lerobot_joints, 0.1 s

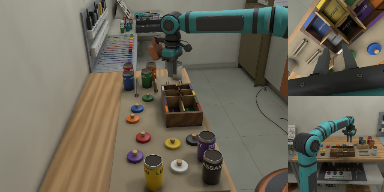R joints 9 7 87 0 86 6, 720 -100 1006, 0 0 -100, 26 97 0, 28. Camera 497 961 1466, 29 -84 -47, -95 -30 -5
{"j1.pos": 8.7, "j2.pos": 6.6, "j3.pos": 87.3, "j4.pos": 0.0, "j5.pos": 86.0, "j6.pos": 6.4, "grip.pos": 26}

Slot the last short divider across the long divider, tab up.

{"j1.pos": 10.4, "j2.pos": 9.5, "j3.pos": 83.7, "j4.pos": 0.1, "j5.pos": 86.7, "j6.pos": 17.2, "grip.pos": 26}
